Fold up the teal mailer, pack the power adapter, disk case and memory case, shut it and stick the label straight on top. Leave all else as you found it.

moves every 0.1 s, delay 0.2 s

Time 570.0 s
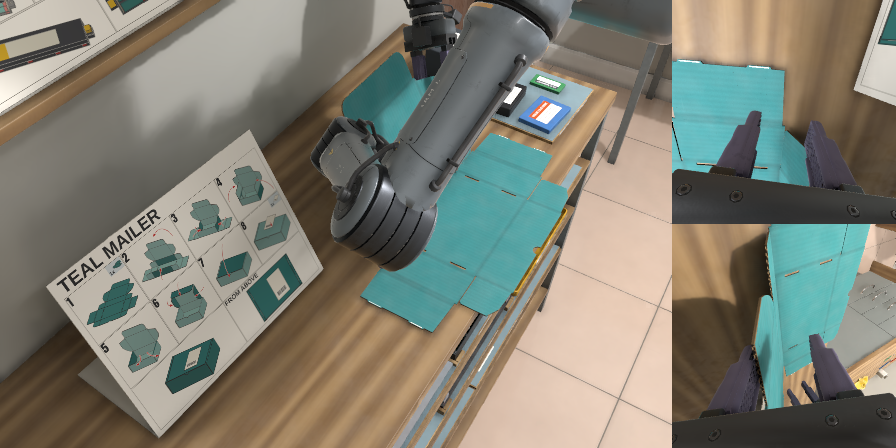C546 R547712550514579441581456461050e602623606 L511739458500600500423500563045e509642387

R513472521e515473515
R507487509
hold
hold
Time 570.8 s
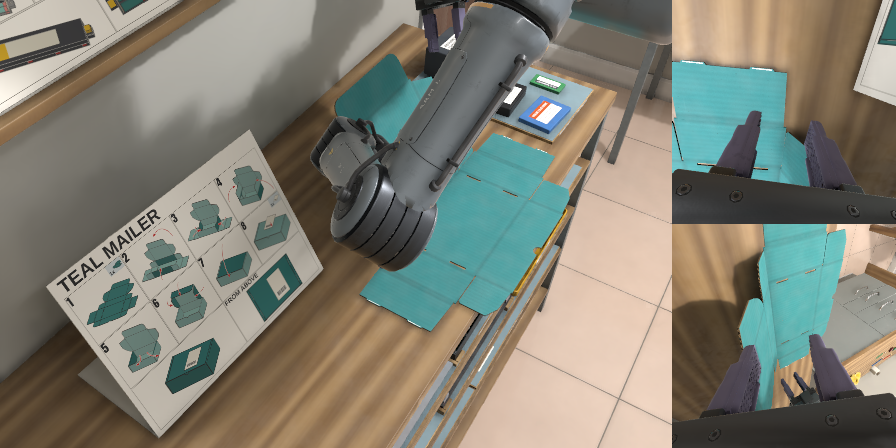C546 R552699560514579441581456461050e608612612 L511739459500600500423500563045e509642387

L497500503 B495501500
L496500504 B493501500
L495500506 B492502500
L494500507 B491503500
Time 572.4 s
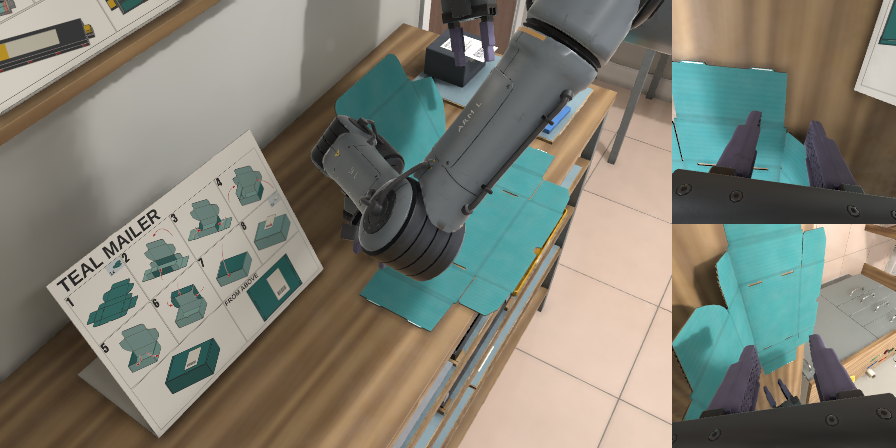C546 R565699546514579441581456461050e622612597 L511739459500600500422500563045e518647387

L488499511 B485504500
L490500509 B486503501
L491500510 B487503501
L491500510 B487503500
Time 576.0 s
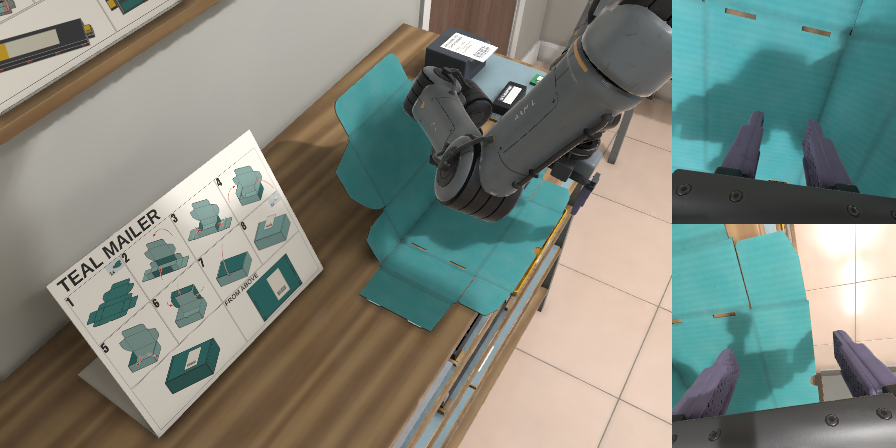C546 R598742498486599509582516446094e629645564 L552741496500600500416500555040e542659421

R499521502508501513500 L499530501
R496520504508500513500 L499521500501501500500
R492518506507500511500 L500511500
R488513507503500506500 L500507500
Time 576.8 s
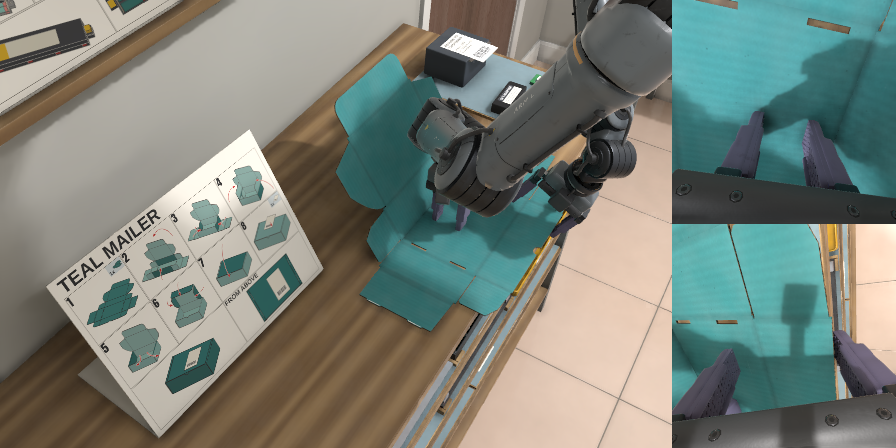C546 R593756501462589525574545450094e609644554 L551756496500600500417500556040e543658424

R490471507
R485474509499500499500
R481477511499500498500
R477483514499501499500
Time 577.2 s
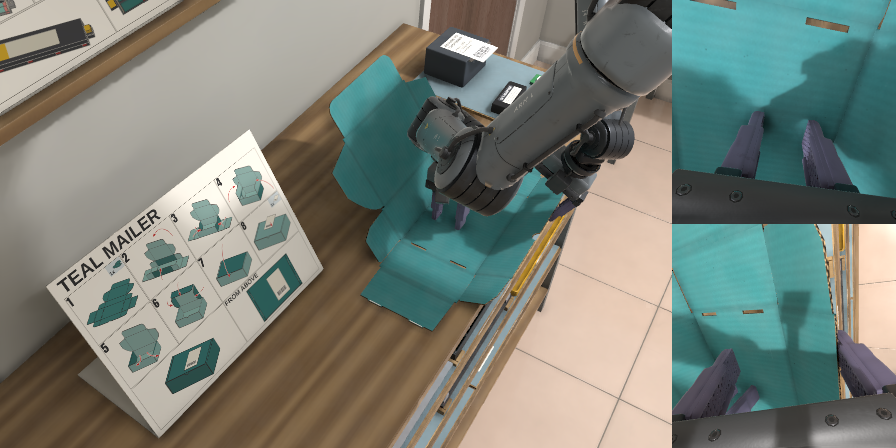C546 R590745503463589525575545451094e613639563 L551756497500600500417500555040e543658424

R475489515499501500500
R472495517
R471501519e500496503
R473508518e494497500
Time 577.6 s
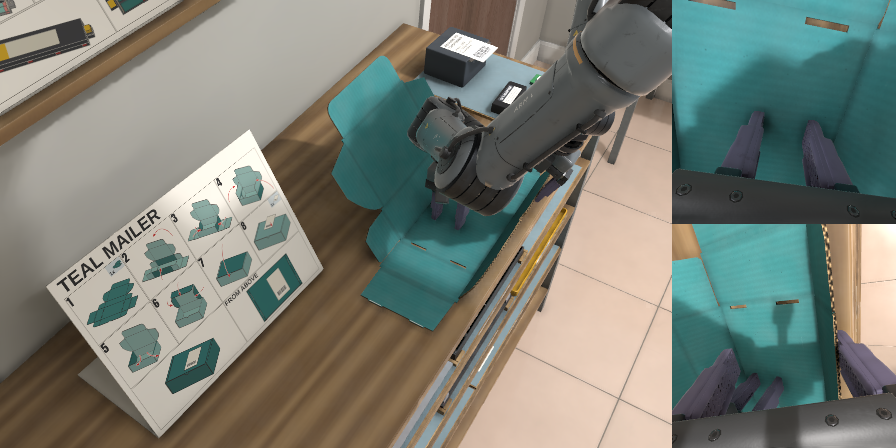C546 R582739509465591523576541450094e621637568 L551756497500600500417500555040e543658424

R476512516e491499497
R485509510
hold
hold
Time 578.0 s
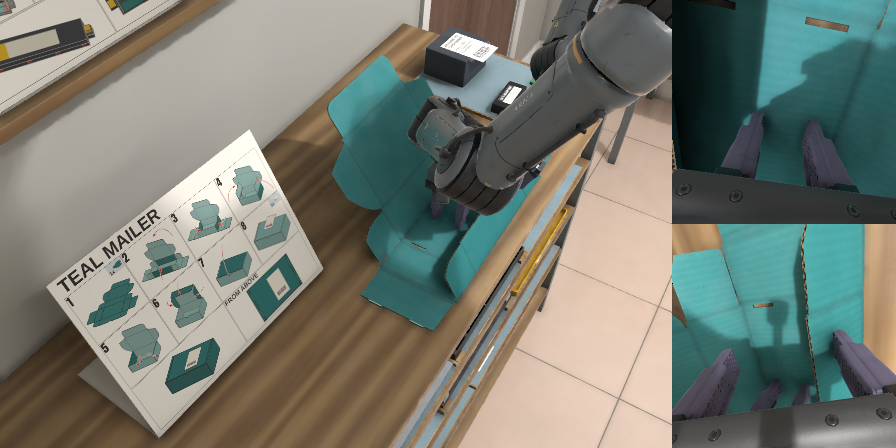C546 R572742515465591523576541449094e619637568 L551756497500600500417500555040e543658424

hold
hold
R507488496499500498500
R517478489498500496500
R526480484497500496500
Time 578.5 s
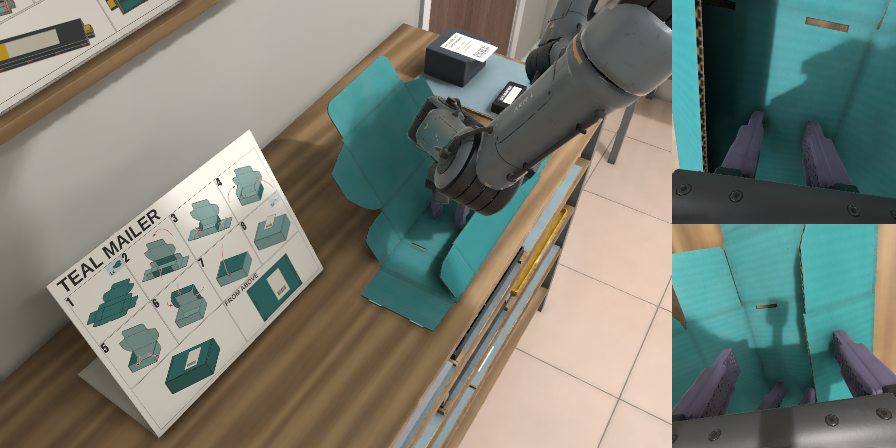C546 R573741515467592522576540449094e620637568 L551756497500600500417500555040e543658424

R529485480497500496460 L502503498500500500460
R526484479496500493460 L502483498
R516483480494500491460e534528480 L502459498
R492489490494500490460e514528473 L498447497
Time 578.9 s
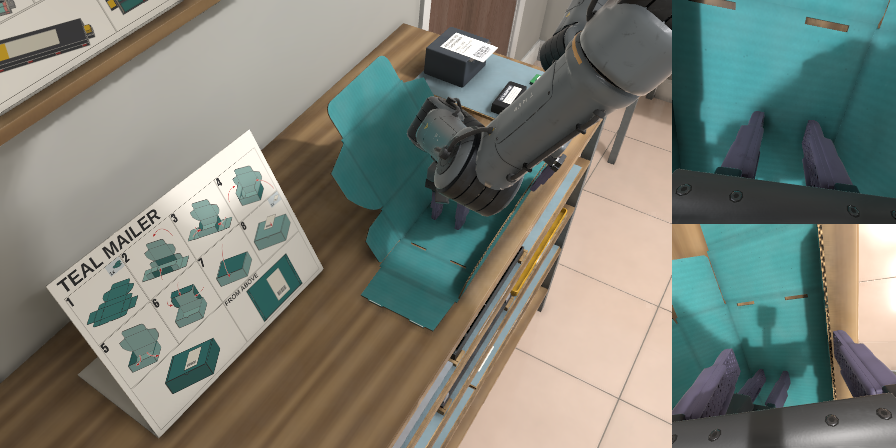C546 R584732506474595517579531447089e632642568 L552754496500600500417500555036e543659423

R467497499495500490465 L492449493501500499500
R456501502495501490500 L480462481505500497500e488498475
R456503501494501491500e456498485 L471477469507500495500e471490454
R458509500494500491500e454490491 L467490460508500494500e464482442
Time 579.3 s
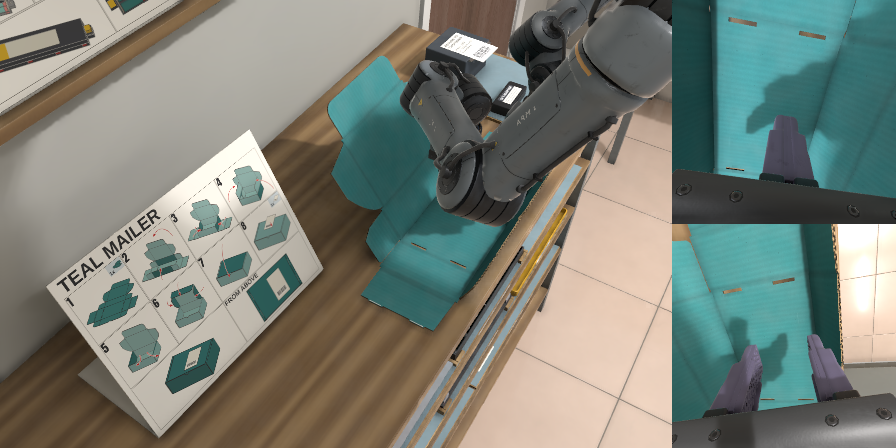C546 R574730505488599508582514445040e629651557 L548733493502600504417499555000e541659416

R462517502495500492500e462493487 L466496460510500493500e473480437
R475529501497500495500e478500485 L466499459511500493500
R489540500498500498500e495508485 L467499460511500493500
R498546501 L465501463511501492500
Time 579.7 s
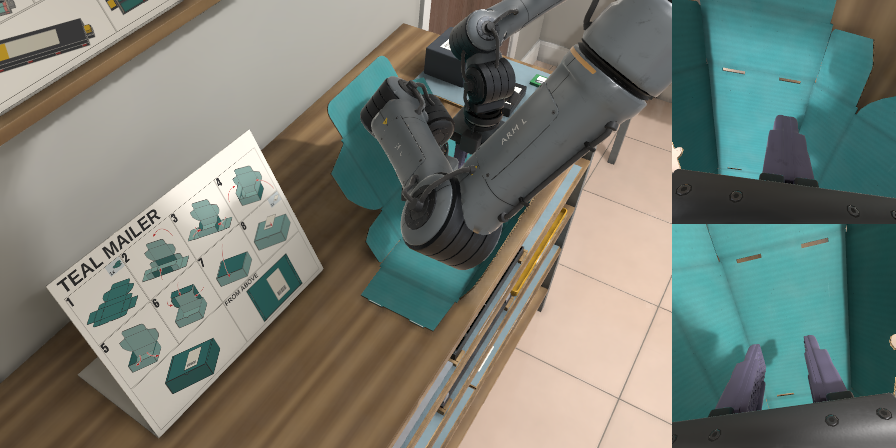C546 R558738505499600500583501444040e613649551 L533730476512598518417500555000e529652390

R500544501 L462504470511501492500
R500530501 L459511490511501491500
R501515500 L459519510510501489500
R501507503 L464520521509501490500
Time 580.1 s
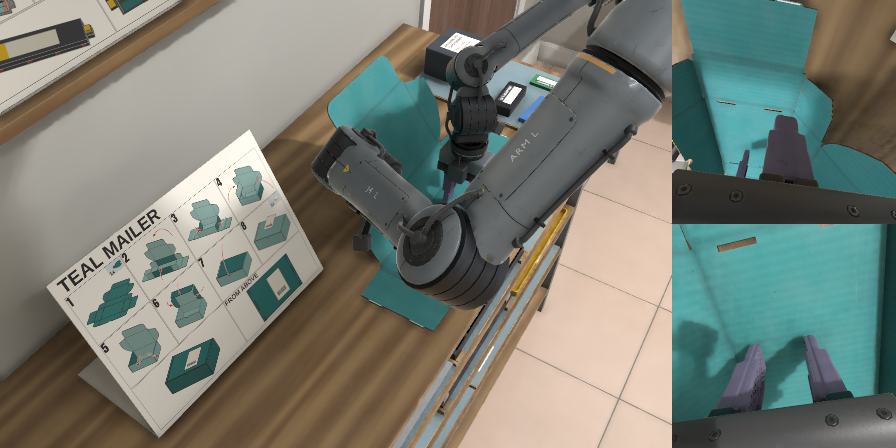C546 R557755505500600499583499444040e613652545 L516732464524591533418502557000e526645377

R500506502 L471519521508502492500e481495547
R501506500 L476516515506501494500e480491545
L483508508503500497500e488493527
R501506500
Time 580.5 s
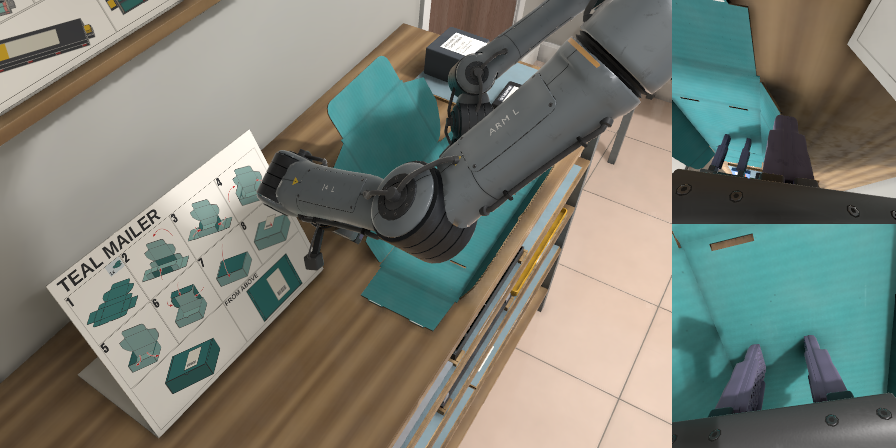C546 R557756505500600500583500444040e613652545 L503740473537582543419505559000e519644397

hold
hold
hold
hold
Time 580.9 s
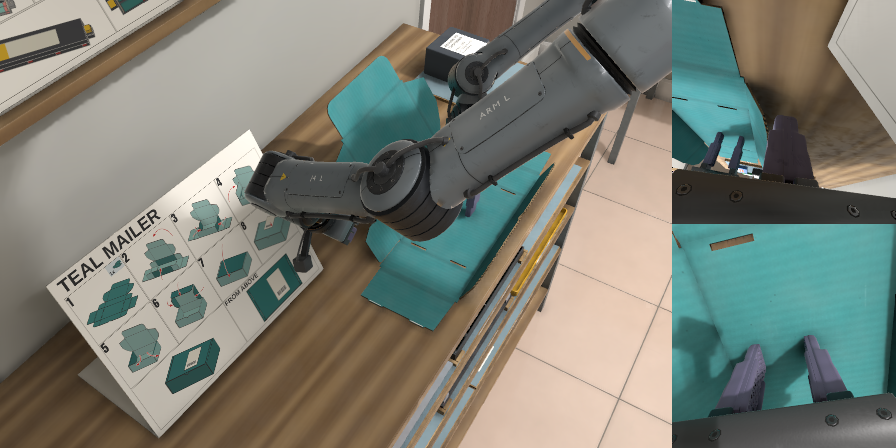C546 R557756505500600500583500444040e613652545 L502741473538582544419506559000e518643399

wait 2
L505511505
L511523511
R501506500500500500500 L514528515500499500500
L513525511
L515514495
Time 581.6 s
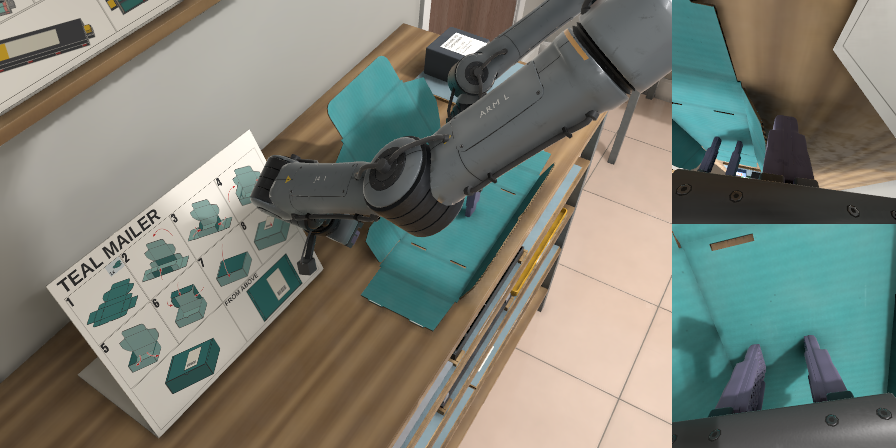C546 R557756505500600500583500444040e613652545 L505748477538582544419506559000e521646407

L518502479
L525497473500499501500
L533495480500499502500
L537494489498499503500
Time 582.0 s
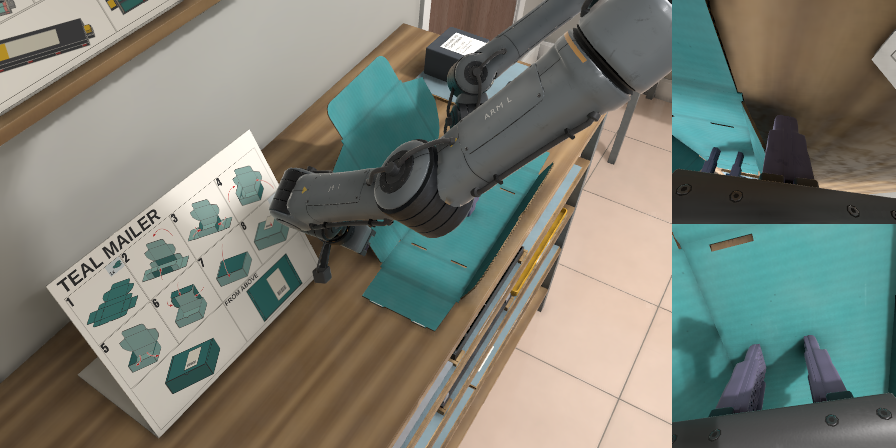C546 R557756506500600500583500444040e613652545 L511751474537582545418505558000e524649396

L536494499495499506500
L536494509492499508500
L533495515490499509500
L526497519489499509500
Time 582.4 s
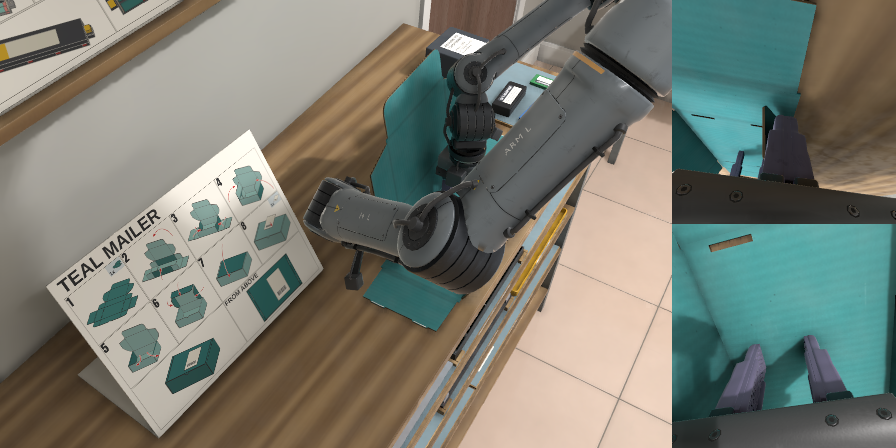C546 R557756506500600500583500444040e613652545 L525748470530586541417502556000e530651383

L522500523489500508500
L517503528493500505500
L513506531497500502500
L507509532
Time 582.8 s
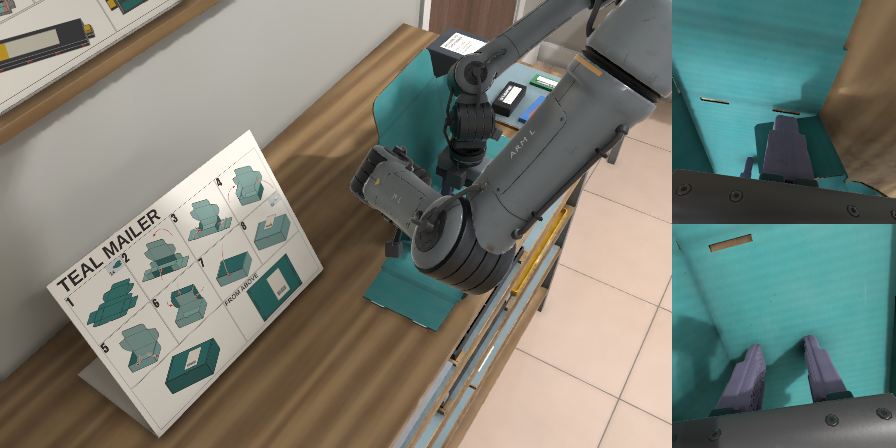C546 R557756506500600500583500444040e613652545 L536748479518595527416500555000e533655392

L502510531
L500506519
L500501502
L499495477497500502500
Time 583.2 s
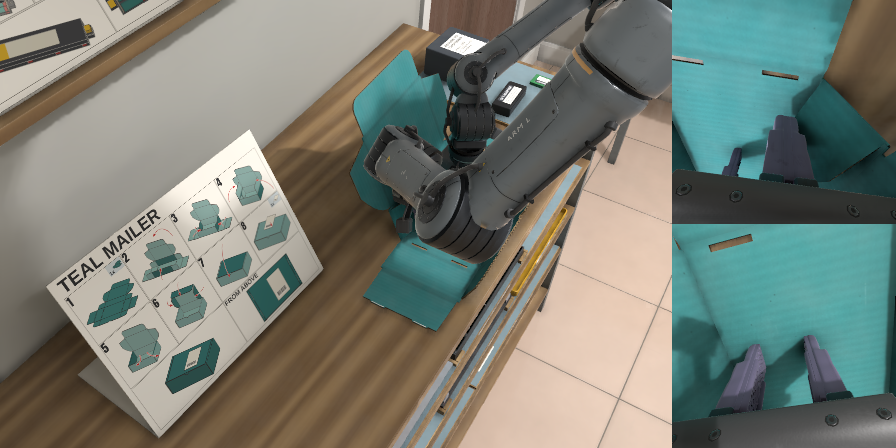C546 R557756506500600500583500444040e613652545 L539751493517595526416500555000e535657405

L496490458495500503500
L486491453
L477492458
L479479470
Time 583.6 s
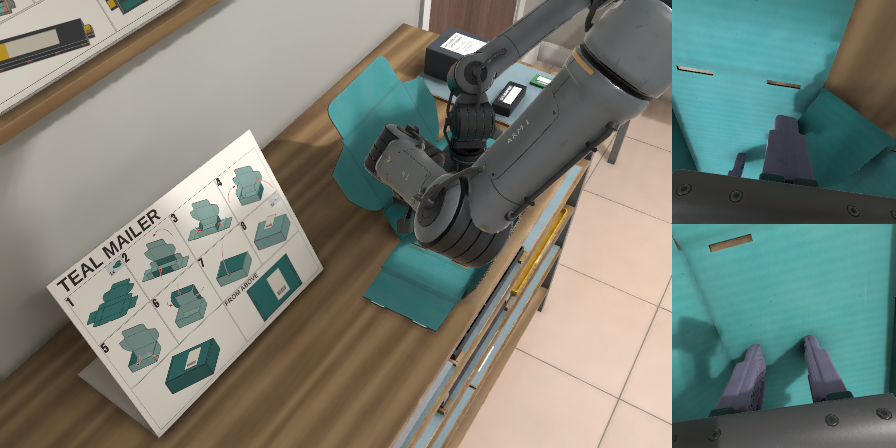C546 R557756506500600500583500444040e613652545 L537749482514597522417500555000e533655393

L487466480500500500500
L502466481500499502500
L518474476501499504500
L530488471502499505500
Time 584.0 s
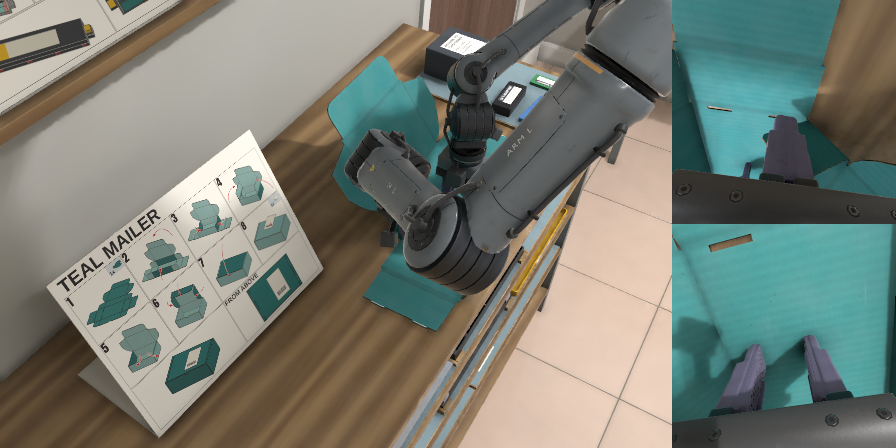C546 R557756506500600500583500444040e613652545 L529738470513597522416499555000e529649381

L535500468502498506500
L538505466502498506500
L538505467503499506500
L538505467503499507500
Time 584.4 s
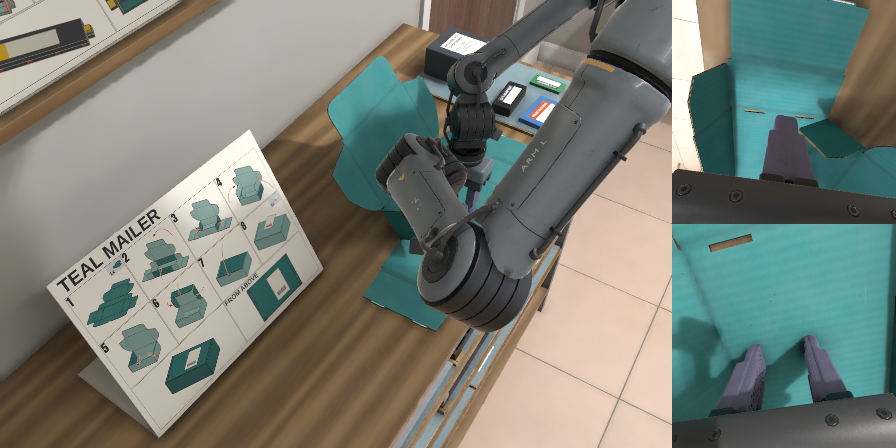C546 R557756506500600500583500444040e613652545 L542734457505597525415491553000e536645363

L537507468503498507500
L531516474502498506500
L523527482502499505500
L512537497
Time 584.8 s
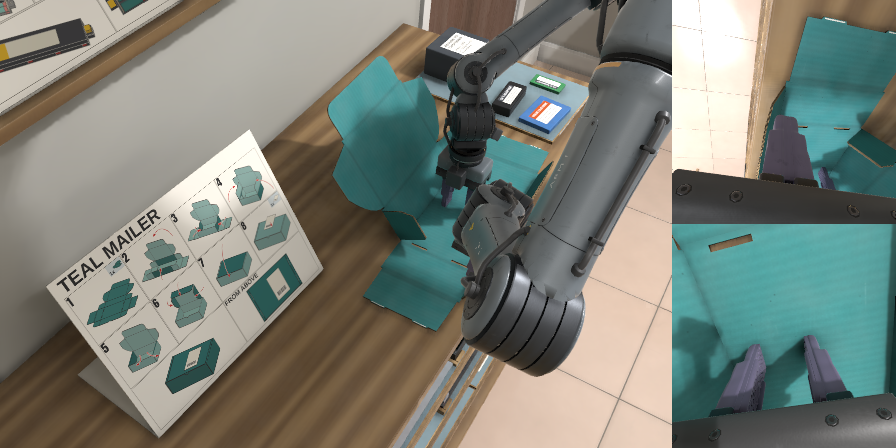C546 R557756506500600500583500444040e613652545 L558737443495596529416481550000e544640350

L499541508
L483525511
L473504507499500499500
L472493510497501496500e483499511
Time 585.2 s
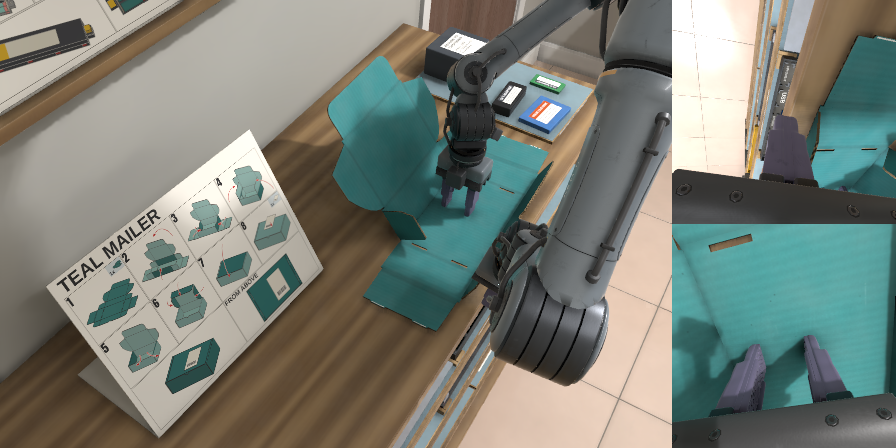C546 R557756506500600500583500444040e612652545 L561752442492595530416477550000e548647355

L478491518495502493500
L483491525494502491500
L489492529494502491500
L495493532495502492500
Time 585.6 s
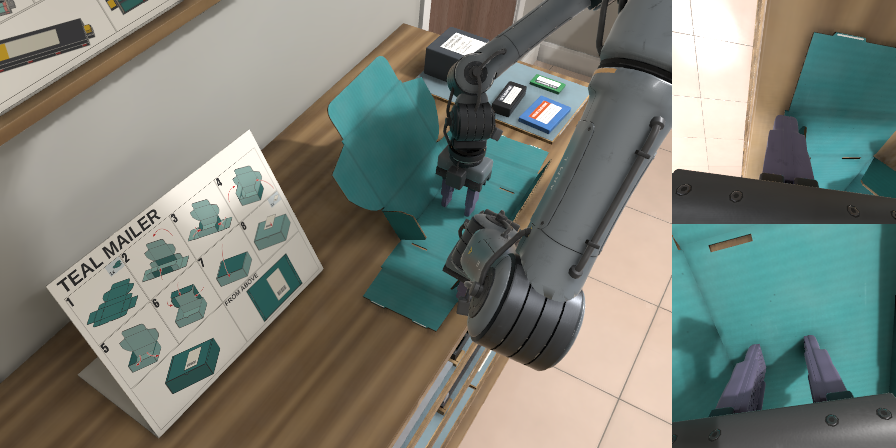C546 R557756506500600500583500444040e613652545 L550750449499597525416485552000e542648362

L500495532496501493500
L507498532497501495500
L513500532
L520504528499500499500
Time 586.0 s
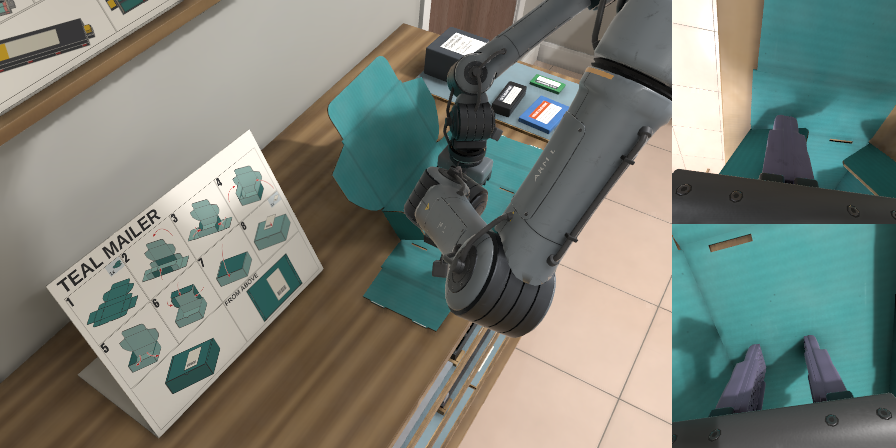C546 R557756506500600500583500444040e613652545 L548748462510598519416498554000e541655378

L525507523
L527509518
L528509514
L519505507
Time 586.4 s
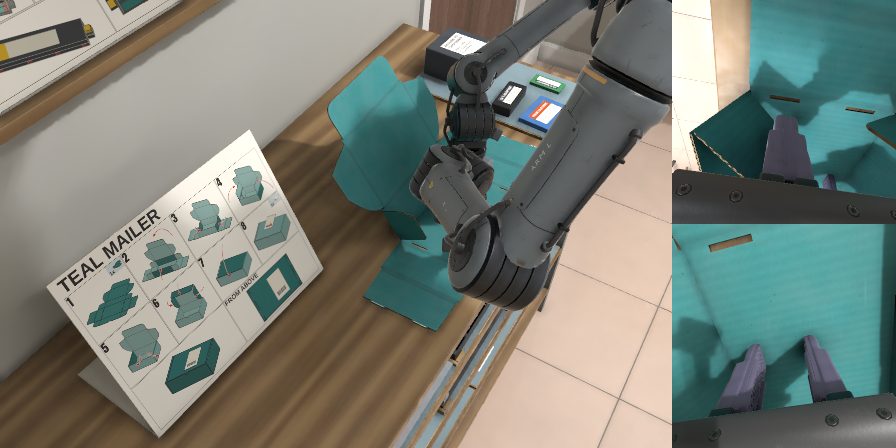C546 R557756506500600500583500444040e613652545 L557750474512598517416500555000e545660388

L504501500
L481495489502500499500
L465491478504500497500
L464491466
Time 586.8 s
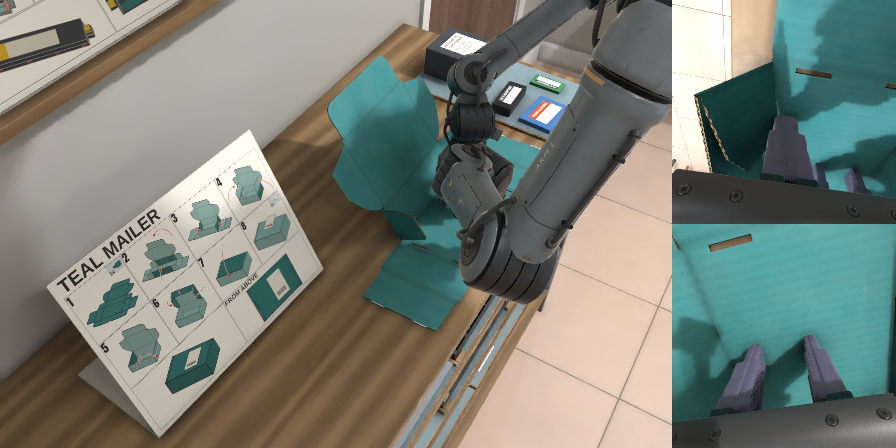C546 R557756506500600500583500444040e612652545 L563751476512598518416500555000e545661387

L473492460502500499500
L484479467
L490465479500499500500
L492466489499493498500
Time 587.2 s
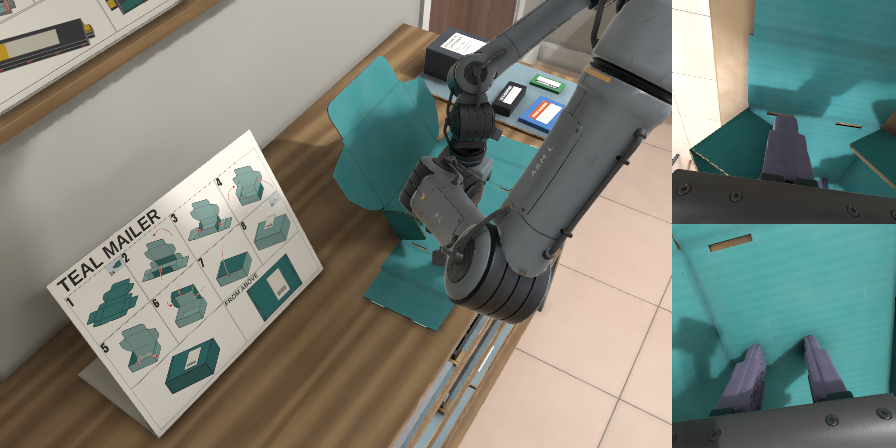C546 R557756506500600500583500444040e613652545 L548747462514597522416500555000e539653373

L492476494498487497500
L492486498497484496500
L492493499497483496500e496499502
L491496499497482496500
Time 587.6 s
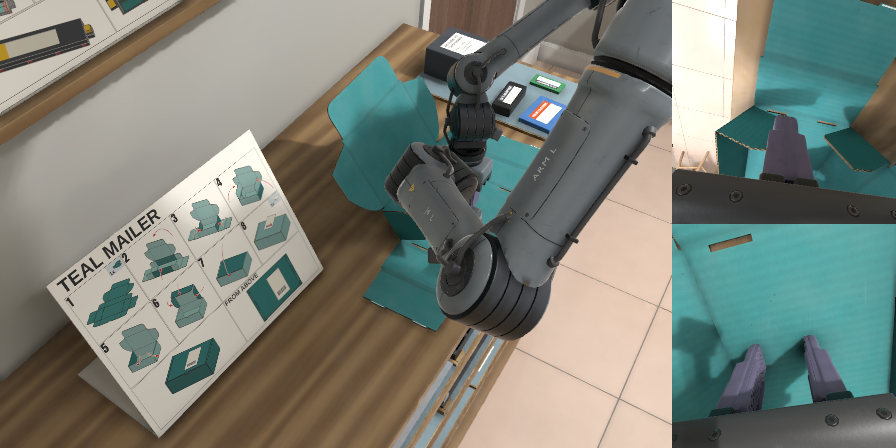C546 R557756506500600500583500444040e613652545 L545734458514597522410503543000e537649369

L492498498497482496540
L493499498497483495540
L493500498497483496540
L492500498498482497540
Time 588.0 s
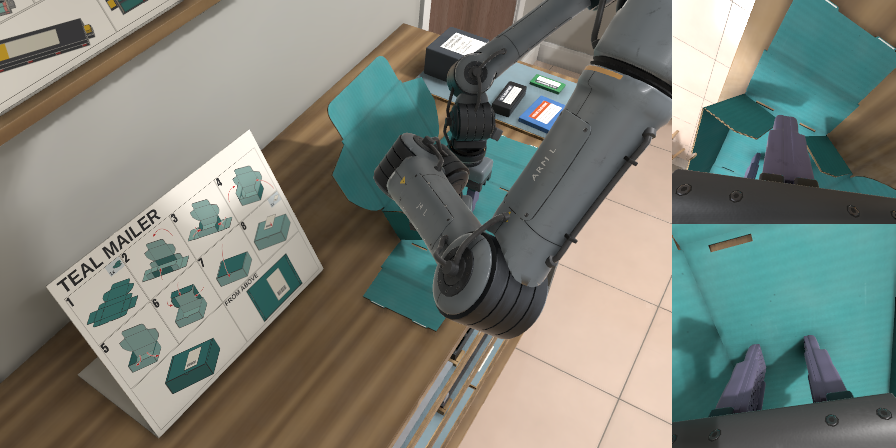C546 R557756506500600500583500444040e613652545 L541732457514597521402510517000e537650369

L493501497497482496540
L491502496497483496540
L491503496497483497540
L492504494496482498535
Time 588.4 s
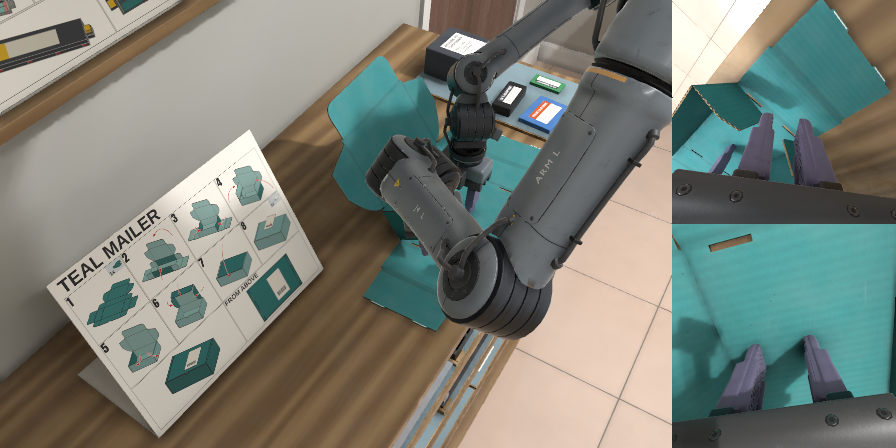C546 R557756506500600500583500444040e613652545 L537732457514597521402517489038e538650369

L492505493495482498500
L492506491495483498500
L491508489495483499500
L491511487493483500500
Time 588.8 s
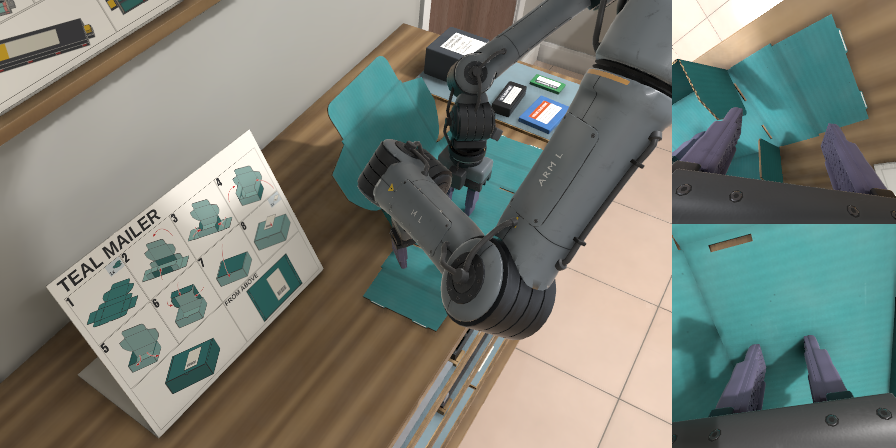C546 R557756506500600500583500444040e613652545 L533734454512598519409518462080e540651369

L491512485492484501500
L492513483492484501500
L492513483493485501500
L495508490496491501500
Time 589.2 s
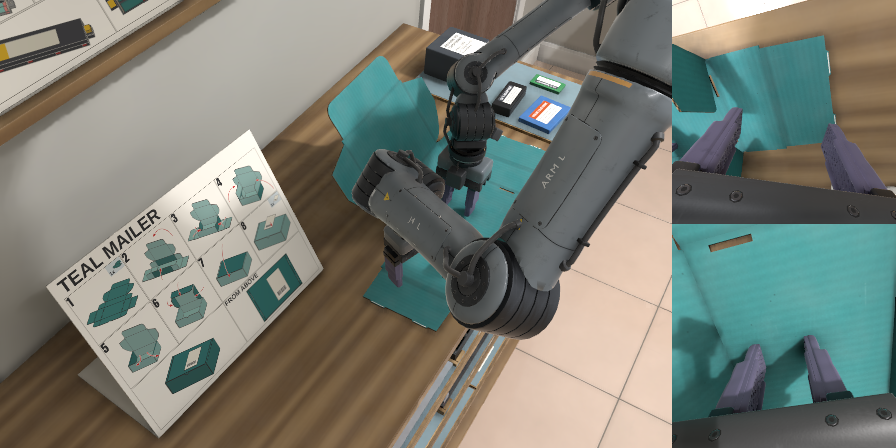C546 R557756506500600500583500444040e613652545 L529739448508599511422513439080e541652370

L499502496498497500500
hold
L500500500
L500502500
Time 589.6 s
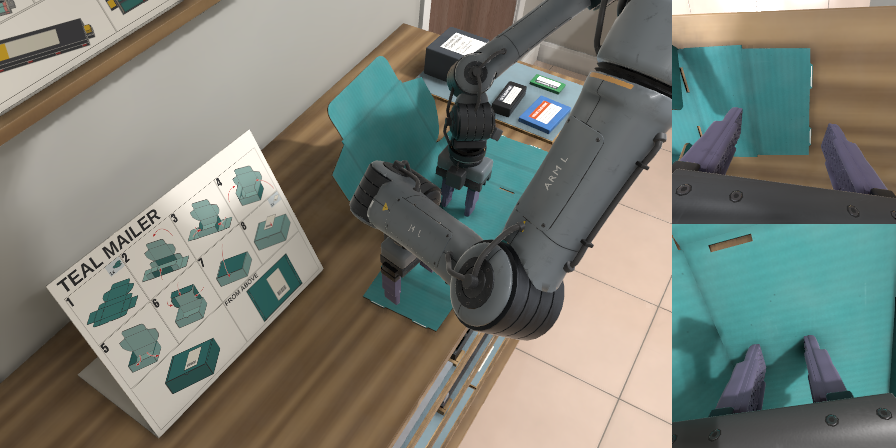C546 R557756506500600500583500444040e613652545 L527741445506600506429509430080e542653370

L501512500
L502523500500499500500
L503527499
L502526499500499500500
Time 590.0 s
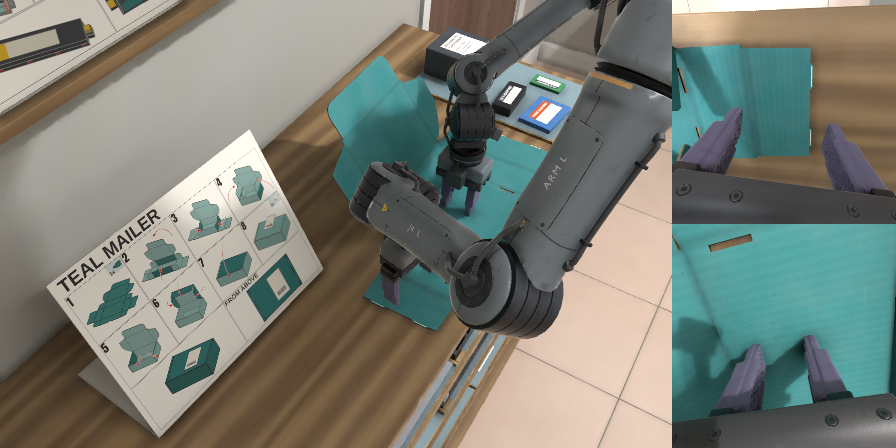C546 R557756506500600500583500444040e613652545 L527745445506600506429509430080e543654371

L501521500
L502514500
L504507504
L506502509
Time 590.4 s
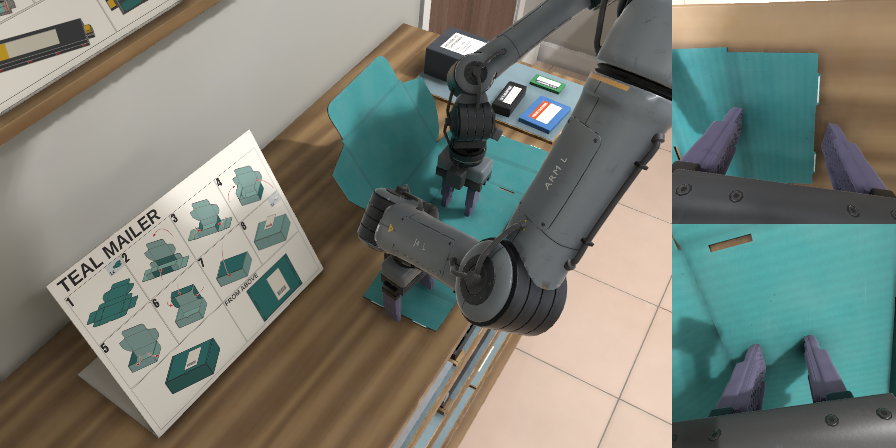C546 R557756506500600500583500444040e613652545 L528755445507600506430509429080e544656374

L507502510
L506501508503500500500
L504499505508500502500
L505496505514500505500
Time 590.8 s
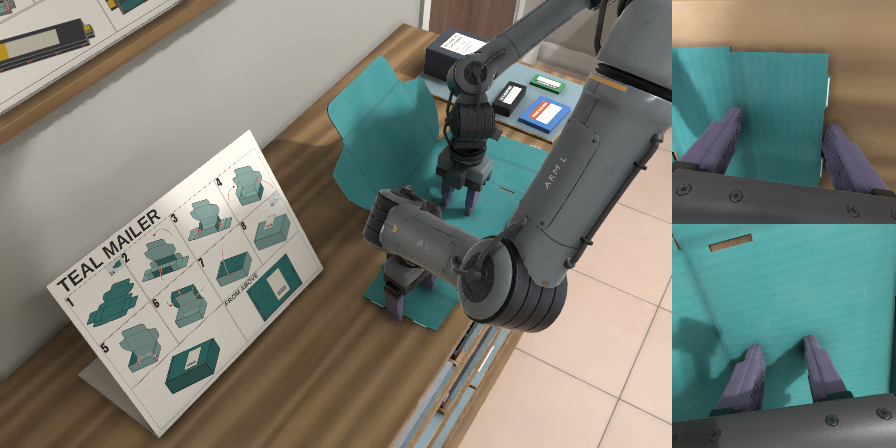C546 R557756506500600500583500444040e613652545 L529756447505600505431507428081e545656374

L504495505517499507500
L504495505517498508500
L504495504517498508500
L504494504516498507500
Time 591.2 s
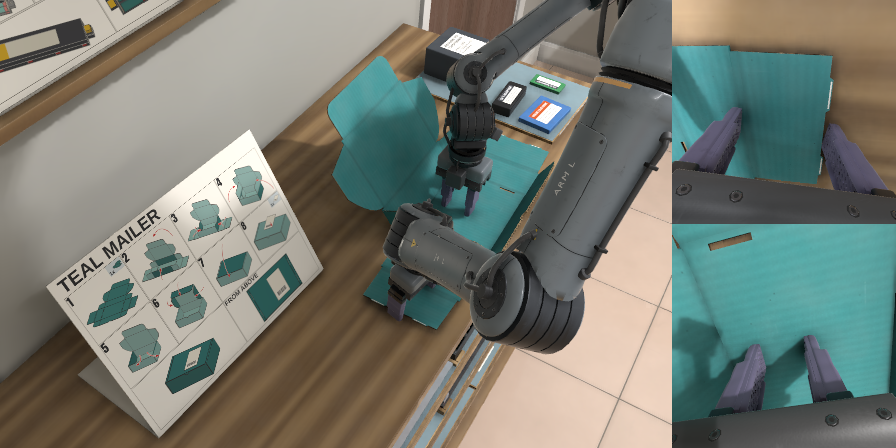C546 R557756506500600500583500444040e613652545 L529755447495597522431513429081e548651361

L504494503513496504500
L503494503510494501500
L502495503508494499500
L502495503508493498500
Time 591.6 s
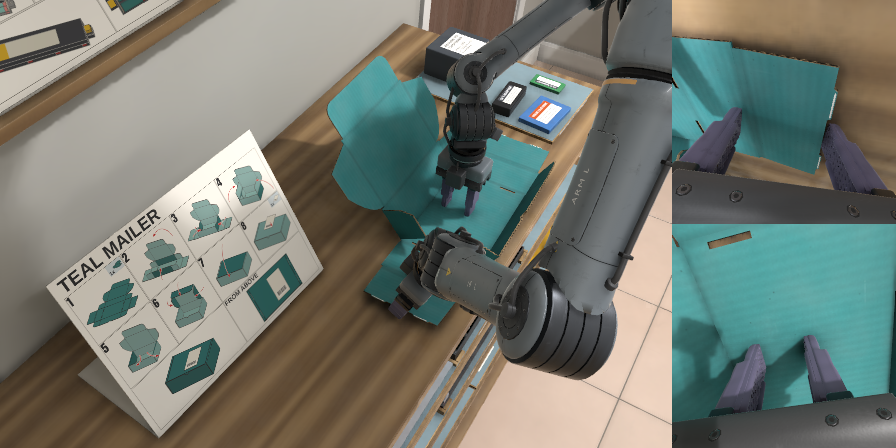C546 R557756506500600500583500444040e613652545 L529752448484590541434521428081e552648354

L501491504509491496500
L501488504510490494500
L501486504511492493500
L502486503511495492500
